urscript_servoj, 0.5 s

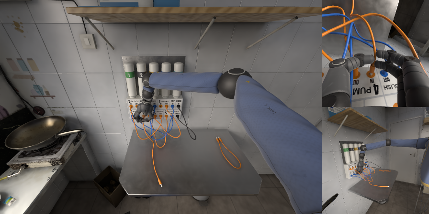R joints 98 2 -102 75 -66 10 60, 856 247 206, 9 25 -97, -26 94 22, 0, tips 0 -14 159, 15 10 160, -15 8 160. Torso joints 714. Base. Head 7 31. Camera 147 10 773, 85 11 -52, 13 -99 0
servoj([1.7105, 0.0413, -1.7731, 1.3009, -1.1502, 0.1678, 1.0544])
rq_move(254)
set_thumb([0.000, -0.014, 0.159])
set_index([0.015, 0.010, 0.160])
set_middle([-0.015, 0.008, 0.160])
set_torso([0.714])
set_base([0.000, 0.000, 0.0000])
set_head([0.1303, 0.5368])

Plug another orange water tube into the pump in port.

servoj([1.7024, 0.0427, -1.7732, 1.2941, -1.1420, 0.1712, 1.0458])
set_thumb([0.000, -0.010, 0.157])
set_index([0.015, 0.008, 0.158])
set_middle([-0.015, 0.006, 0.159])
set_base([0.000, 0.000, -0.0002])
set_head([0.1290, 0.5379])
